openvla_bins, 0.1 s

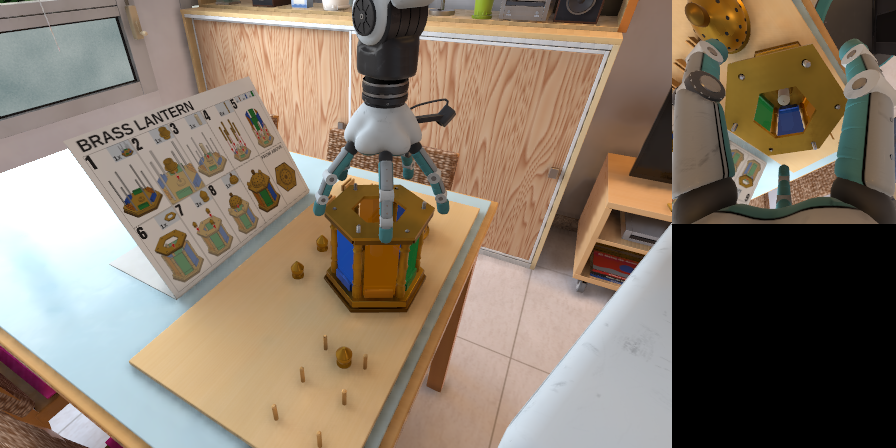R 67 -40 587, 2 82 57, -59 47 -66, 158, tips 0 -96 143, 91 -30 144, 56 77 143, -56 77 143, -91 -30 143. Camera 488, -1 -82 -58

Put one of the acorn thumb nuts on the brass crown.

126 123 126 127 127 127 255 128 130 130 125 129 129 127 126 129 129 126 129 130 129 129
